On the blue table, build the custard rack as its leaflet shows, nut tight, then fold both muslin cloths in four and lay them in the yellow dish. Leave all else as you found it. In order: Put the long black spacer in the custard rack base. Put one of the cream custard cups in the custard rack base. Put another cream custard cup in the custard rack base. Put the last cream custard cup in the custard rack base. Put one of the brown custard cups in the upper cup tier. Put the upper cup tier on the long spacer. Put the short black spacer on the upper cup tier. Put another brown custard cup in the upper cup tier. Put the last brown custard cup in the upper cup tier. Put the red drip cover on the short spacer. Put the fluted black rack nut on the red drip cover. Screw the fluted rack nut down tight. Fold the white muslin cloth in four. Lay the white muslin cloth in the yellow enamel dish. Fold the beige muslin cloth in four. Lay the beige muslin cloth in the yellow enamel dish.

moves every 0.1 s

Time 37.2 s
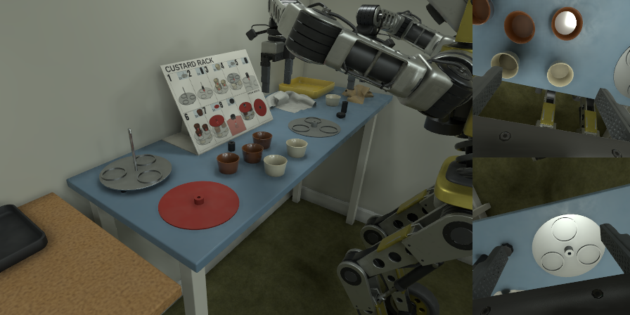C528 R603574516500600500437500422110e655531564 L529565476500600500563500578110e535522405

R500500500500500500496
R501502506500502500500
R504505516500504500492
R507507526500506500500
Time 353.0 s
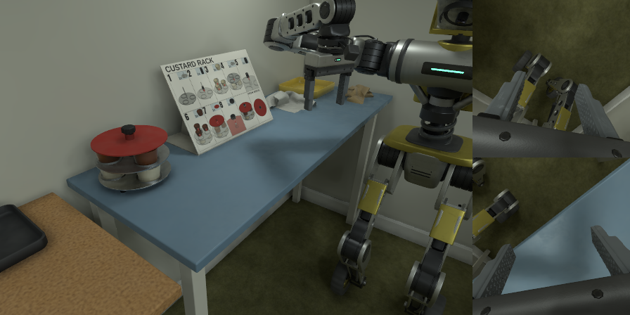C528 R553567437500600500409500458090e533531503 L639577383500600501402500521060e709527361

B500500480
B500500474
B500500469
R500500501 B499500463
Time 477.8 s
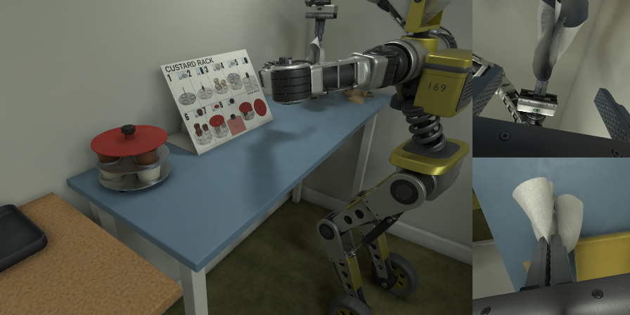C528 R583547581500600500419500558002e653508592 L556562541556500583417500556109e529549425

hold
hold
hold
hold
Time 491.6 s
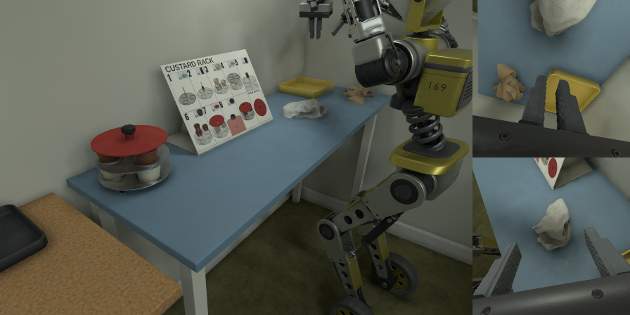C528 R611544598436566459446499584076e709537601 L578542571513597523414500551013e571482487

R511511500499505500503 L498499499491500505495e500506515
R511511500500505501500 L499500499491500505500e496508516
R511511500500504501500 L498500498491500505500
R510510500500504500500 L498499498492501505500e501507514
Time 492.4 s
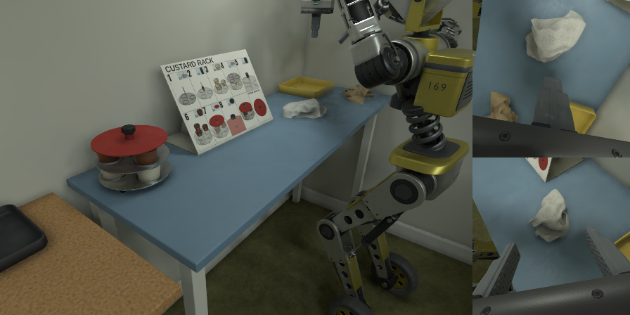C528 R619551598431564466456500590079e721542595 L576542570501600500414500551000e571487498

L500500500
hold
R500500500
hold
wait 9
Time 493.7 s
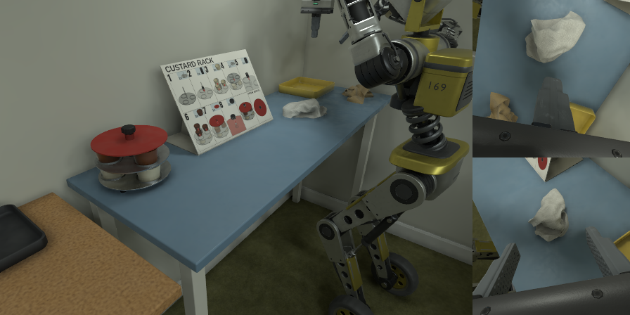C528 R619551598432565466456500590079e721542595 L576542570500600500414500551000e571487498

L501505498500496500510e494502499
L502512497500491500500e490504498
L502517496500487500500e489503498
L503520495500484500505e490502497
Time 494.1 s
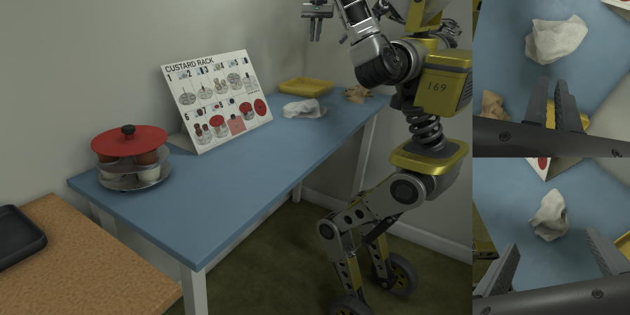C528 R619551598432565466456500590079e721542595 L577546569500600500409500540010e568488498

L504522494500483500500e491503498
L504522494500483500506e491504498
L503521494500484500500e495502499
R500500500 L503521495500484500506e497501500
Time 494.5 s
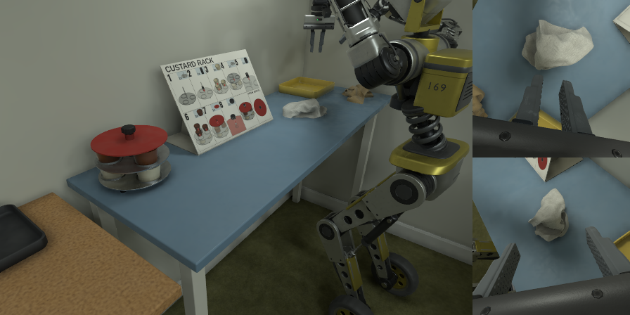C528 R619552598432565466456500590079e721542595 L578556567500600500401500516021e565489497

L503521495500483500500e498501500
L504522494500483500505e497502501
L504522494500483500500e499501501
L503521495500483500506e499502502
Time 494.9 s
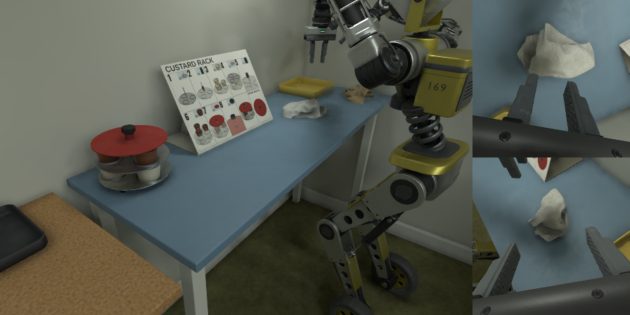C528 R619552598432565466455500590079e721542595 L580564565500600500400500493032e564490497

L503521495500483501500e500502503
L503521494500483500506e499502503
L504521494500483500500e501501504
L503522495500483500504
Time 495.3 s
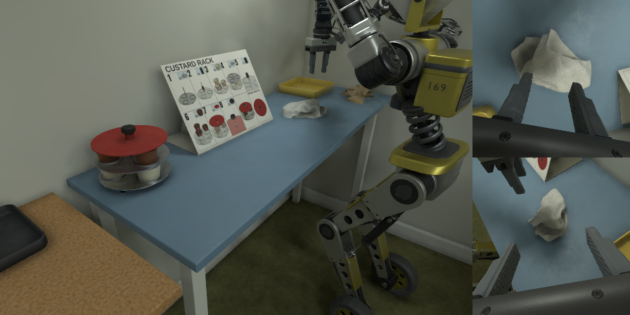C528 R619551598432565466455500590079e721542595 L581575562500600500407500464044e564491498

L503523495500484500500e502503506
L504525494500484500500e498506507
L504528494500483500500
L504530495500483500500
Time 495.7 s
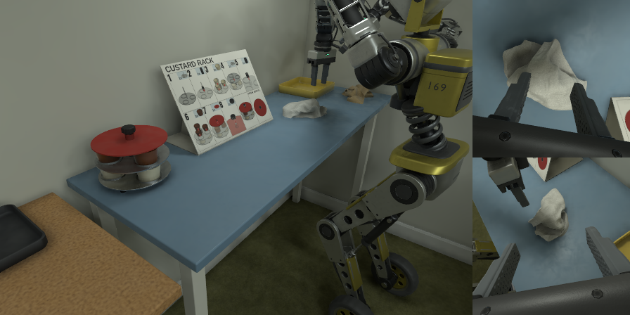C528 R619552598432565466456500590079e721542595 L583586559500600500419500442048e564493502

L504532495500483500500
L504532495500484500500
L503531497500490500500e501512515
L502529498500496500500e495515514
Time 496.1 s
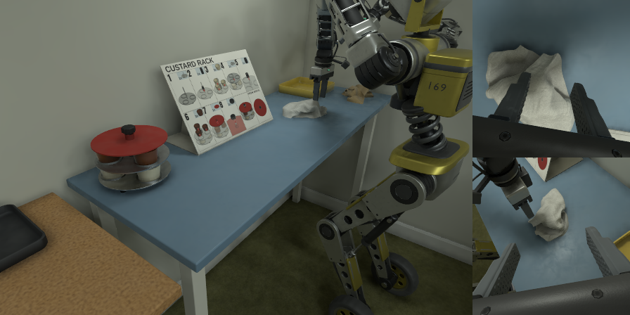C528 R620552598432565466456500590079e721542595 L585601557500600500434499425048e567496508

L500523499e493514511
L500515500e492512507
L500508500e494507503
Le498502501
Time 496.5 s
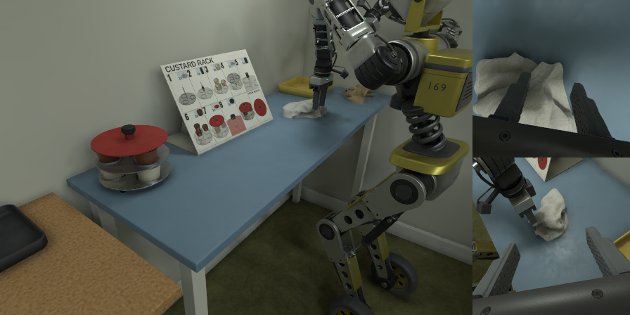C528 R619552598432565466456500590079e721542595 L585608557500600500434500425048e564501512

hold
hold
hold
L500502501
L500504502500499500500e497505502
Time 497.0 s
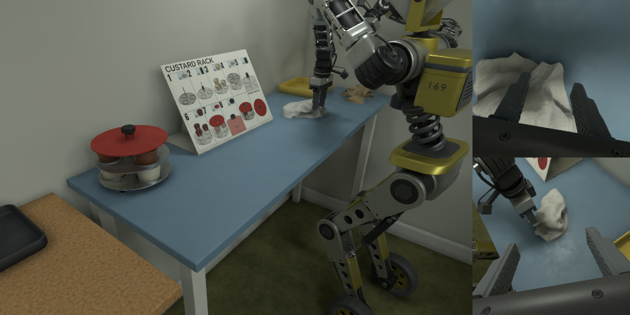C528 R620552598432565466455500590079e721542595 L585609557500600500434500425048e564501512

L500506502e495506503
L500505502e496505503
L500505502e498505503
L500506501e498505502
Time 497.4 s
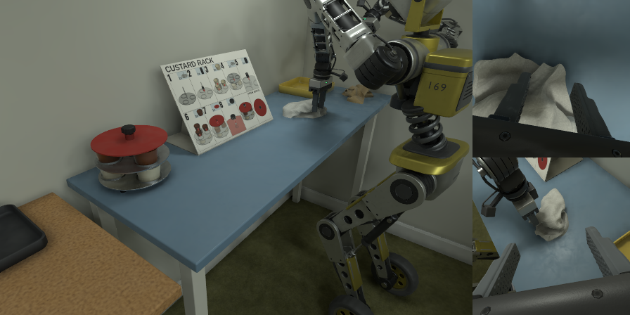C528 R620552598432565466456500590079e721542595 L585611558500600500435500424048e562504513

L500506501e498505502
L500505501e498504502
L500505501e498504503
L500506501e498504503
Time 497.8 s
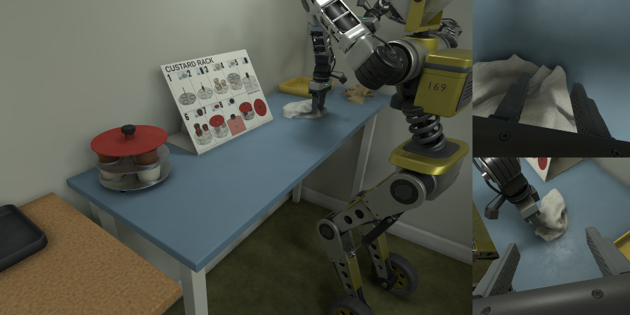C528 R619551598432564466455500590079e721542595 L585614559500600500435500424048e562506514

L500506500e498505502
L500505500e498505502
L500505500e497505502
L500505501e497505502
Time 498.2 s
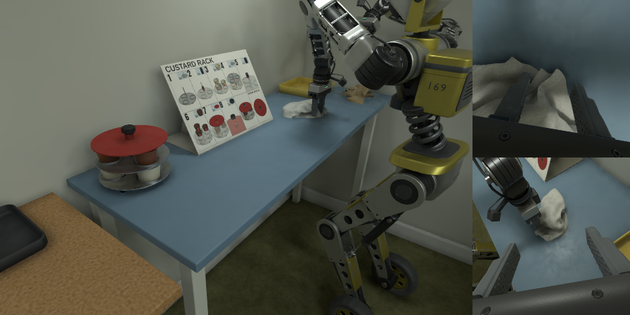C528 R620552598432564466456500590079e721542595 L585616559500600500435500424048e561508515

L500505501e497505502
L500505500e495505501
L500504500e495505501
hold
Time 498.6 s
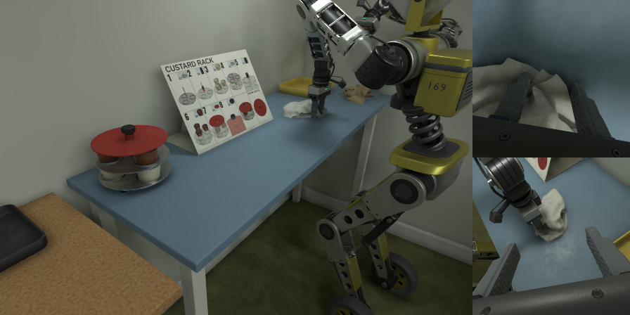C528 R619552598432565466455500590079e721542595 L585618559500600500435500424048e559511516

hold
hold
L500500500500500500496
hold
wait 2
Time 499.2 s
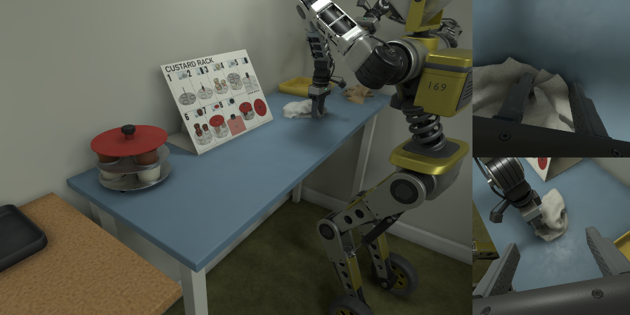C528 R620552598432565466456500590079e721542595 L585618559500600500435500424044e559511516

L500500500500500500494
hold
L500500500500500500494
hold
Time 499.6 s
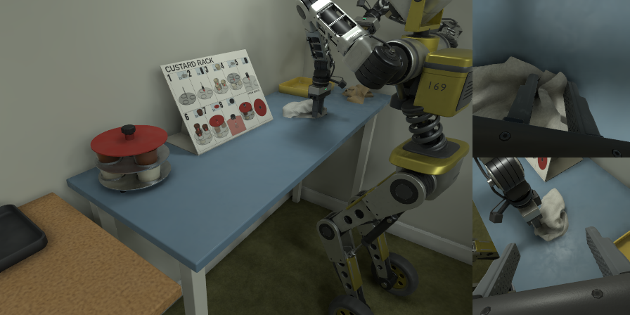C528 R620552598432565466456500590079e721542595 L585618559500600500435500424032e559511516

hold
hold
L500500500500500500494
hold
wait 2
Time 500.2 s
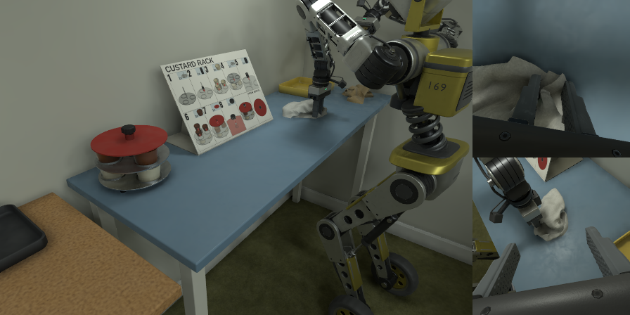C528 R619552598432565466456500590079e721542595 L585618559500600500435500424026e559511516

L500500500500500500494
hold
hold
hold
L500500500500500500494
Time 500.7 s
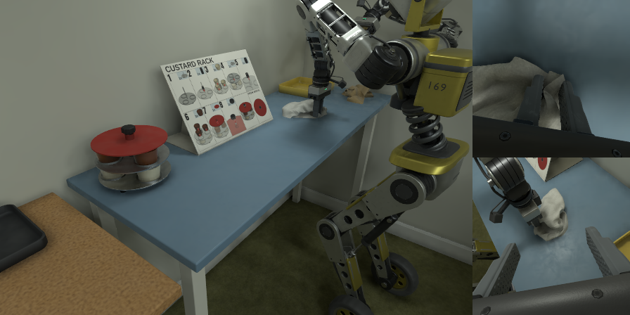C528 R619552598432565466455500590079e721542595 L585618559500600500435500424020e559511516

hold
hold
hold
L500500500500500500495
hold
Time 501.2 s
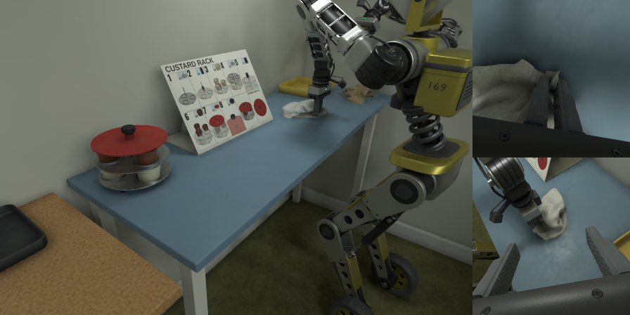C528 R619552598432565466455500590079e721542595 L585618559500600500435500424008e559511516

L500500500500500500497
hold
L499503499500500500504
L499503499500500500495
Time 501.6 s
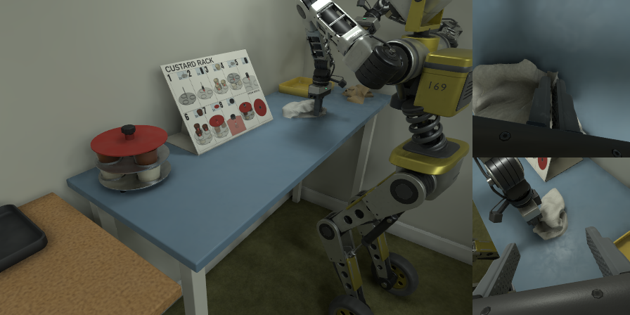C528 R620552598432564466455500590079e721542595 L585617559500600500435500424008e559511516

hold
hold
hold
hold
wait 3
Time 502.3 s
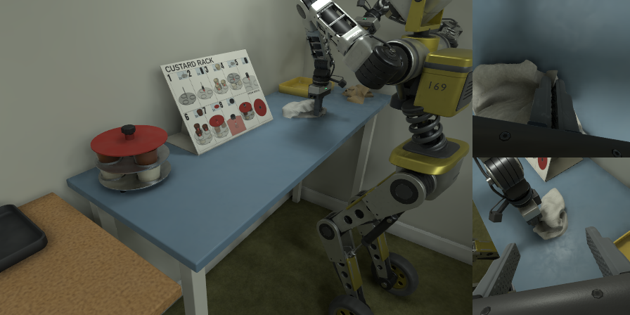C528 R620552598432564466456500590079e721542595 L585617559500600501435501424003e559510516

L499497499499500500540
L498490499499500500528
L498483500
L498477501500500501488
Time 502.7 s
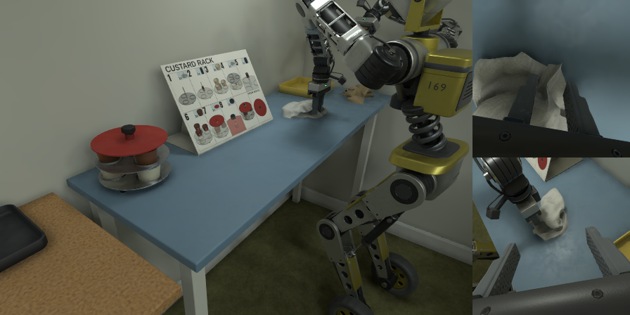C528 R619552598432565466455500590079e721542595 L584613559500600500435500424031e558508514

L498476501
L498476502500500500490
L497476502
L497476501499500500491
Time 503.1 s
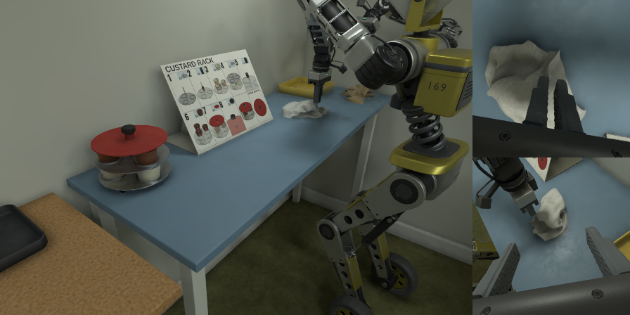C528 R619552598432564466455500590079e721542595 L583602560500600500435500424009e556504509

L497476501
L498476502
L497476502
L496476502
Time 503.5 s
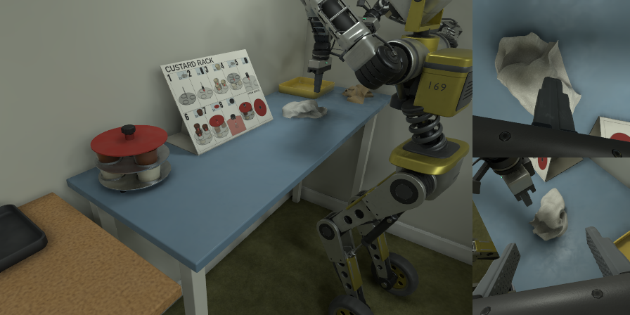C528 R619552598432564466455500590079e721542595 L582591560500600499435499424000e556500504

L496477502
L496477502
L496477502
L496477502
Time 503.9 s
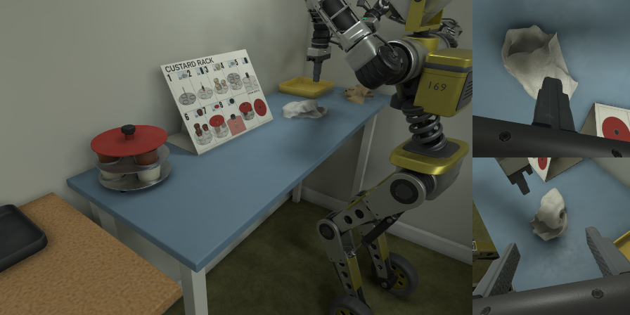C528 R619552598432564466455500590079e721542595 L580581561500600499435499424000e555497500

L496476502
L496477502
L497477502
L496477502
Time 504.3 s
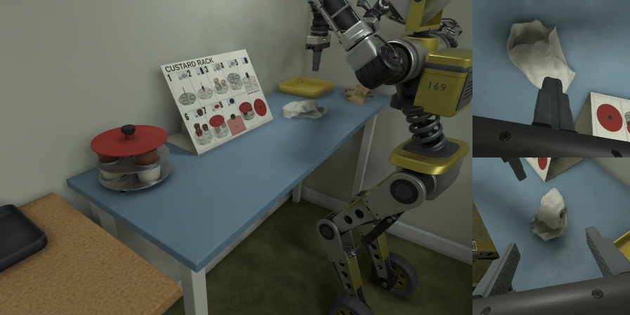C528 R619552598432565466455500590079e721542595 L579570562500600499435499424000e555495497

L496476502
L496476502
L496477502
L496477502e505495496
